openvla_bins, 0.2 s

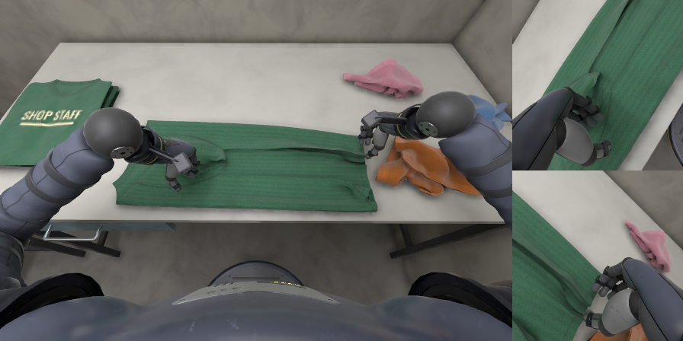R 289 -60 575, 0 59 81, 1 -81 58, 30, tips 15 24 125, 21 69 125, 4 69 125, -12 70 122, -28 72 110. L -171 22 528, -12 69 71, -41 62 -67, 30, tips 15 -24 124, 21 -69 126, 4 -70 125, -13 -70 122, -28 -71 109. Base. Head 0 60. Camera 1335, 0 -50 -87

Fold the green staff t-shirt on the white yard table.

128 128 128 128 128 128 93 128 125 128 128 131 128 128 131 128 128 131 128 128 131 128 129 128 128 128 128 128 93 128 131 128 128 125 129 128 125 128 128 124 128 128 124 128 128 128 128 128 128
